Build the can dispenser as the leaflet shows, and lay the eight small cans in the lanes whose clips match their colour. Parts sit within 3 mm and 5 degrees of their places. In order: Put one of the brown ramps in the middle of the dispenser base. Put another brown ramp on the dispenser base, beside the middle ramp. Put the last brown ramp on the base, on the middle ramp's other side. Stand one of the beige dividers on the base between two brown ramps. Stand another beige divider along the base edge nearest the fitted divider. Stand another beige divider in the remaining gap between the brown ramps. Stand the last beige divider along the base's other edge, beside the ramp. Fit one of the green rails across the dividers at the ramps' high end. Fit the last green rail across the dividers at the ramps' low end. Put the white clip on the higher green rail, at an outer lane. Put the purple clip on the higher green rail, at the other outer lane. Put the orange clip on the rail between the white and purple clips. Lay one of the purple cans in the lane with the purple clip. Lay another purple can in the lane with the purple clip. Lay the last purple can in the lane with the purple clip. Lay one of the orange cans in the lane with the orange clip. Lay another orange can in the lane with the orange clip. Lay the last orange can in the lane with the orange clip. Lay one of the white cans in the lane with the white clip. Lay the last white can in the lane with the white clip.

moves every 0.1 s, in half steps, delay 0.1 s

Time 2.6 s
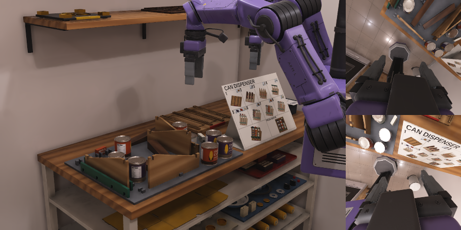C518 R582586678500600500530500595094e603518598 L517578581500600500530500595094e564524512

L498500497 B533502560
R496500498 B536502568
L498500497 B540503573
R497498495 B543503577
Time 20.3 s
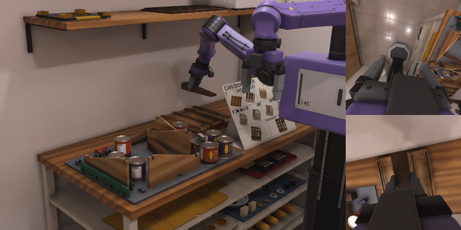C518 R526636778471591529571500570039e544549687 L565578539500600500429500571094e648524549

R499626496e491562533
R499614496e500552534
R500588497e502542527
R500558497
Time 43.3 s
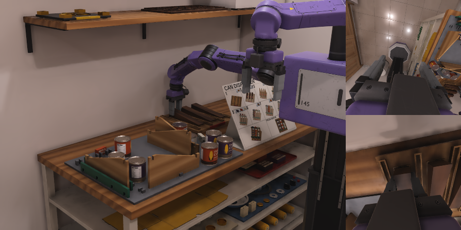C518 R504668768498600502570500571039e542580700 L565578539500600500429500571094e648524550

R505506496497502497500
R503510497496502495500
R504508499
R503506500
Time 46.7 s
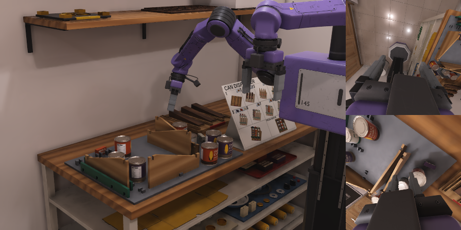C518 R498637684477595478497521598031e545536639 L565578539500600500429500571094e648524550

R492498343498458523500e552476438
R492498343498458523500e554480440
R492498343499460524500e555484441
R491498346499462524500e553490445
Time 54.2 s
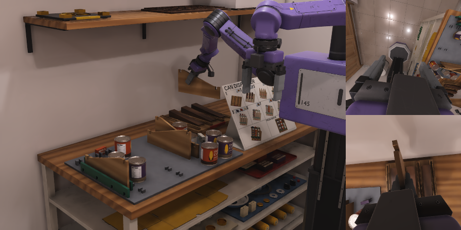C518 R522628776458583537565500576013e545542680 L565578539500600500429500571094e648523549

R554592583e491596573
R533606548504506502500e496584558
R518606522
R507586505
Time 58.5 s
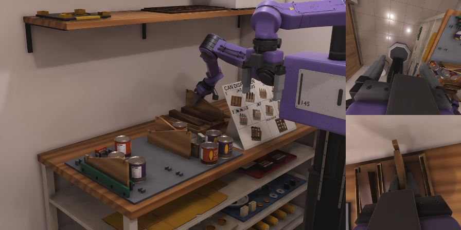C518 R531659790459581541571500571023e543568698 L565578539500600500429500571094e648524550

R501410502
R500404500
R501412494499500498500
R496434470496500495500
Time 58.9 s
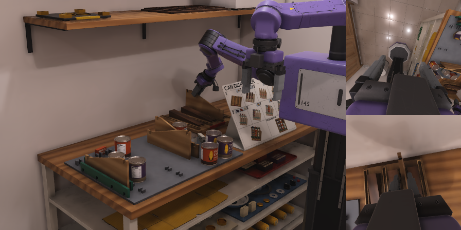C518 R531645790459581542571500571023e541562693 L565578539500600500429500571094e648524550

R486460433492500494500
R478480396488500489500
R474496368484500484500
R472502354481500480500
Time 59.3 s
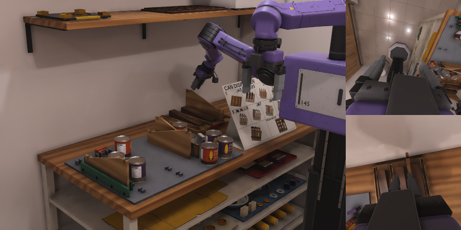C518 R529636781461584539571500571023e539554684 L565578539500600500429500571094e648524550

R471506347476500478500
R473506346475500476500e487476391
R474506347473500473500e490484391
R474506347471500472500e495492394
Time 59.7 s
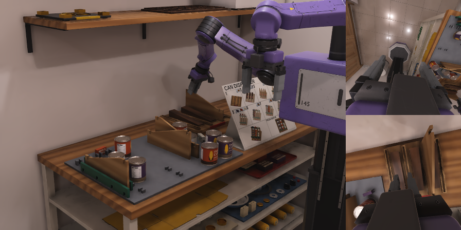C518 R524636755472592529571500570023e537547666 L565578538500600500429500571094e648524550

R474506347471500472500e502492402
R476504346470500470500e508494410
R476502346470500470500e513494419
R476502346469500472500e517494426
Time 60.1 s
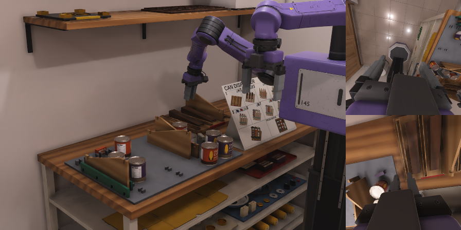C518 R519637729488598513571500570023e537545648 L565578539500600500429500571094e648523550

R476502346469500472500e520492436
R476502346470500470500e520490446
R474500347471498472500e523488455
R474498347473498473500e523486462
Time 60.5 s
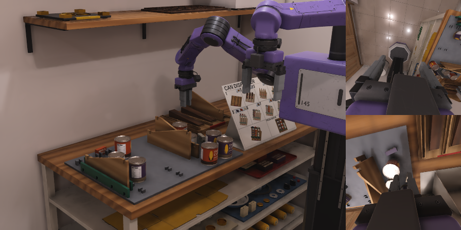C518 R515638703505600496571500570023e540544635 L565578539500600500429500571094e648524550

R473498346472500476500e521486469
R473496348475500476500e521488475
R472498351478500480500e518490477
R475502364482500484500e514494483
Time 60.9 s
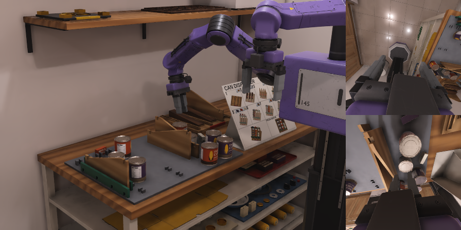C518 R511637676520596482571499571023e544542629 L565578539500600500429500571094e648524550

R478508386485500489500e508498485
R485516416488500492500e499504493
R489524446491500495500
R495526473
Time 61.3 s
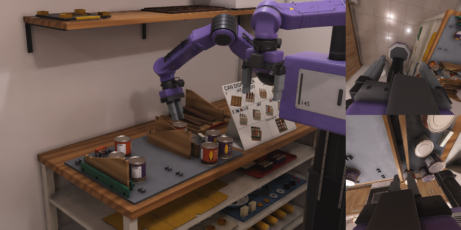C518 R507638656528592474571499571023e546542625 L565578538500600500429500571094e648524550

hold
hold
hold
hold
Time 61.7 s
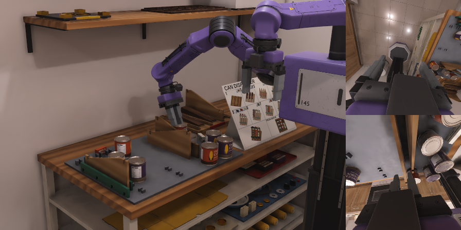C518 R506642653529591471571500571023e544543626 L565578539500600500429500571094e648523550

R500520500
R500542500
R500564500
R500572500e473544499
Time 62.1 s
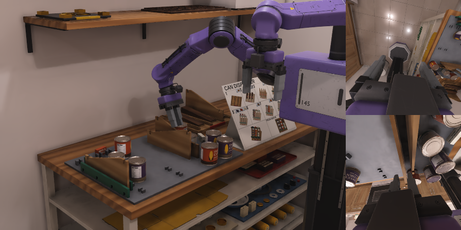C518 R506645652529591471571500571023e543545626 L565578538500600500429500571094e648523550

R500576500e472550500
R500572500e474548501
R502560499e478538502
R500542500
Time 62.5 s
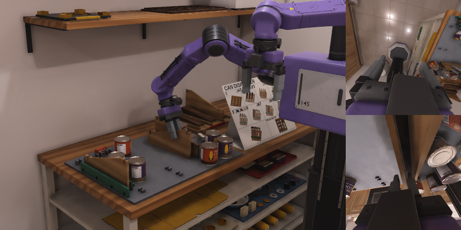C518 R506657652529591471571500571023e538553626 L565578539500600500429500571094e648524550

R500524500
R501510502500502500500
hold
hold
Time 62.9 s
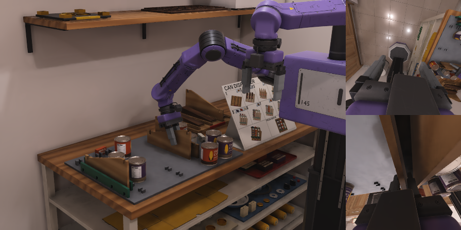C518 R506663652529591471571500571023e536556627 L565578539500600500429500571094e648523550

hold
R500498500500500500477
hold
hold
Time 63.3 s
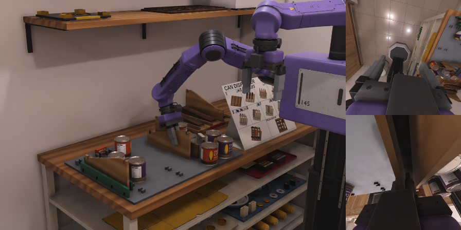C518 R506663653529591471571500570013e536556627 L565578539500600500429500571094e648523549

R500500500
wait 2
R500472500
R500442500
R500398497e538438489
R500372497e549428487
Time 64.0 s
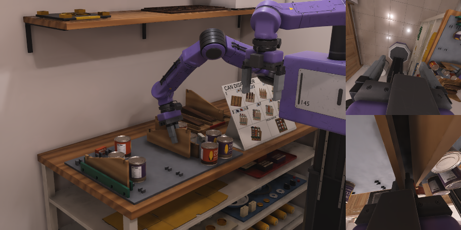C518 R506659653529591471571500570013e537553627 L565578539500600500429500571094e648523550

R502360499500498500500e556426492
R504366507e552430503
R512384537502502499500e541442515
R520404571506510498500e528454524
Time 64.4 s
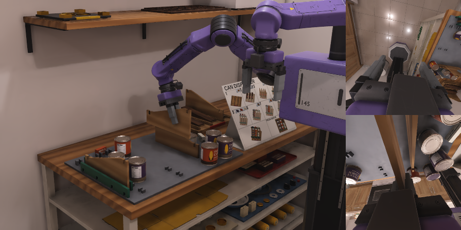C518 R506637652528591471571500570013e546541625 L565578538500600500429500571094e648524550

R530432611515530496500e512474527
R535456632525550495500e498490525
R537478641532566494500e485506523
R536492637533572496500e478514521
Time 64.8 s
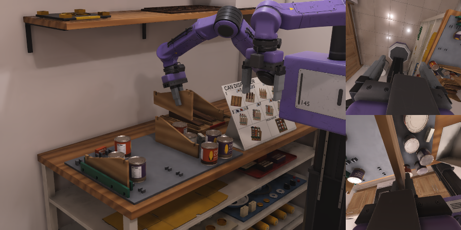C518 R511623668526593473581495559013e550535630 L565578539500600500429500571094e648524549

R534500628534576497500e474518522
R532502622533576499500e472520523
R529500616531578503500e474520525
R528500612529578504500e473522527
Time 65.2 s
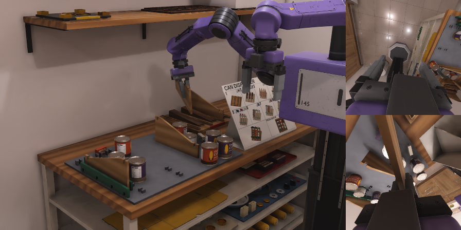C518 R516623691518597482598485516013e546537634 L565578539500600500429500571094e648524550

R527500608526580507500e474520532
R525500604524578506500e475520536
R523500603523580509500
R522500601522580511500
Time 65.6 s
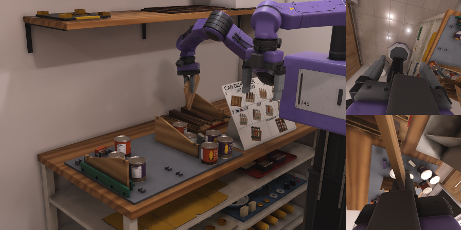C518 R521623710508599490594489468013e541540640 L565578539500600500429500571094e648524550

R524500600520580512500
R524500600517580514500e483516551
R525498602517580517500e485516554
R525498602515580518500e488516557
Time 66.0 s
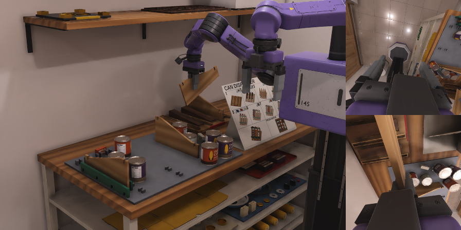C518 R525623727500600500569500427013e538543648 L565578539500600500429500571094e648524550

R525498602512580521500e494512562
R525498604511580522500e497512568
R524498607509580524500e501512572
R526498609506578526500e505514574
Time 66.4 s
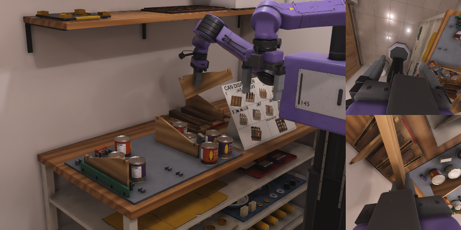C518 R529623745490599509526512404013e537545659 L565578539500600500429500571094e648524549

R527498613505578527500
R529496616503578529500
R531496625502578530500
R533498634500576534500
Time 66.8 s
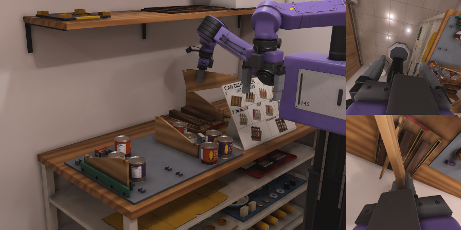C518 R534622764481597518478514403013e539547673 L565578539500600500429500571094e648524549

R535506642498572535500e528552609
R537518644498566533500e523586609
R534542628499546521500e517616598
R525568602e517630582
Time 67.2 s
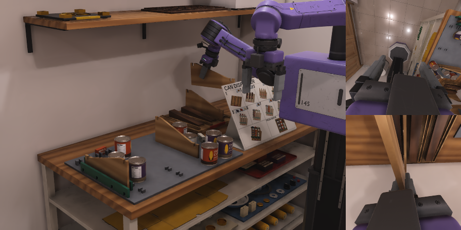C518 R540623788472592526437503423013e544555692 L565578539500600500429500571094e648523549

R516598562501506504500e515614555
R509616529e512586537
R505620509e512552521
R503610500
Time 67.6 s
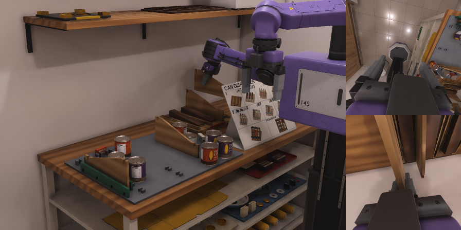C518 R543638801471591529430500429013e546575703 L565578539500600500429500571094e648524549

R499586498
R499560498
R499530498
R502512499
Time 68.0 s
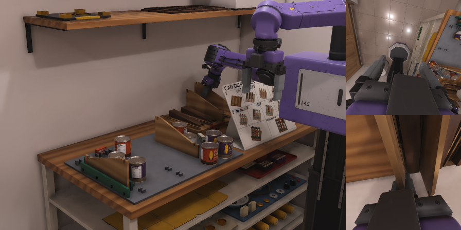C518 R544655802470591529429500429013e548580706 L565578539500600500429500571094e648524550

hold
hold
hold
R500498500501500502500
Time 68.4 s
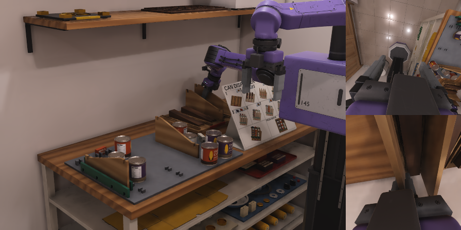C518 R544656802471591529429500429013e548581706 L565578539500600500429500571094e648524550

R500498500503500503500
R500502500
R500508500
R500512500501500502500
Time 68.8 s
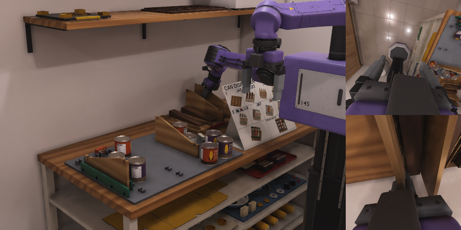C518 R544656802469590530430500429013e548581706 L565578539500600500429500571094e648524550

R502514499
R503510497
R506506495
R506504495
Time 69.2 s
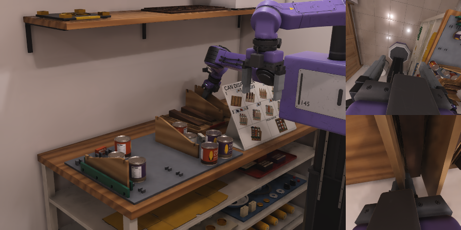C518 R544659802469590531430500429013e549581706 L565578539500600500429500571094e648524550

R503504497499500498500
R502510499496500495500
R500512500495500494500
R500510500
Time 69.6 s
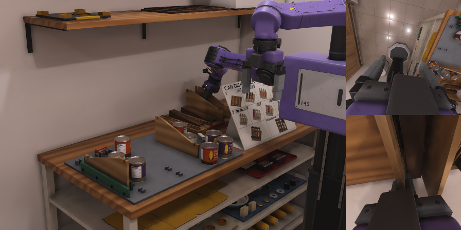C518 R544660801469590530430500429013e549582707 L565578539500600500429500571094e648524550

R500506500
hold
hold
R500502500
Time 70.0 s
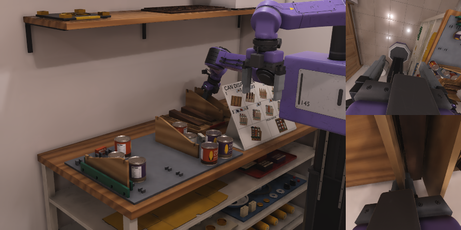C518 R544661802471591529429500429013e549583707 L565578538500600500429500571094e648524550

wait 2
R500502500499500498510
hold
R500502500
hold
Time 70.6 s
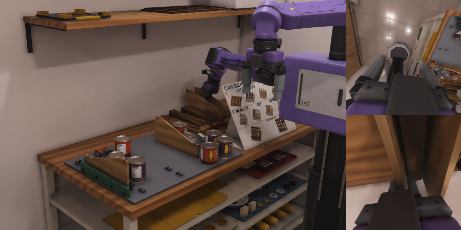C518 R544662802471591529429500429023e549583707 L565578539500600500429500571094e648524550

hold
hold
R500492500
R500472500
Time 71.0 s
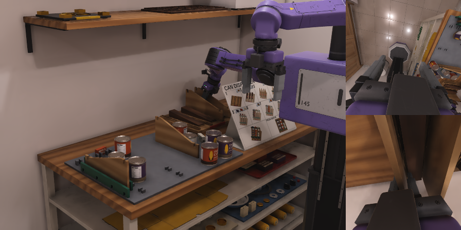C518 R544662802472592529429500429023e549583707 L565578539500600500429500571094e648524550

R500444500
R501408502500502503500
R501382502
R499374496502492496500
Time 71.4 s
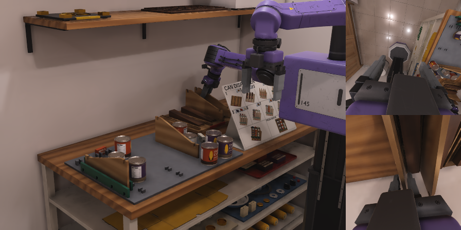C518 R544651802471591529429500430023e548580706 L565578539500600500429500571094e648524550

R493384480505478491500
R481408446507462484500
R470428411509448480508
R461456381511436475500
